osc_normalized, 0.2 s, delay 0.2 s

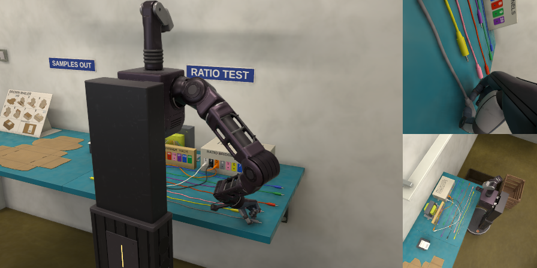R 216 -318 1, 2 -54 -84, 100 3 1, 4, tips 14 28 91, 15 52 92, 6 36 62, -8 34 56, -18 33 50. Base. Camera -936 -717 724, 84 46 -30, 48 -88 0

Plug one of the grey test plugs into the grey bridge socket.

[0.000, 0.000, 0.000, 0.000, 0.000, 0.000, 0.90, 0.003, -0.012, 0.001, 0.000, 0.000, 0.000, 0.000, 0.000, 0.000, 0.000, 0.000, 0.000, 0.000, 0.000, 0.000, 0.000, 0.000, 0.000]
